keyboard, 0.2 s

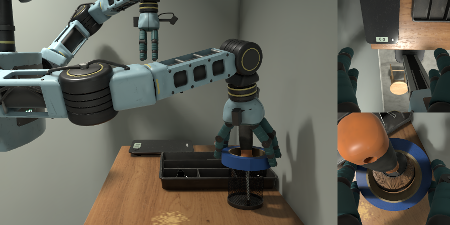R 173 227 788, 14 96 23, 87 -1 -50, 108, tips 19 -61 133, 19 63 133, -19 63 133, -19 -63 133. L -62 20 1183, 0 100 0, 0 0 -100, 112, tips 19 66 131, 19 -66 131, -19 -66 131, -19 66 131. Camera 1250, 0 17 99, 100 1 0

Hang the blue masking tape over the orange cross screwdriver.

R> r16 x1
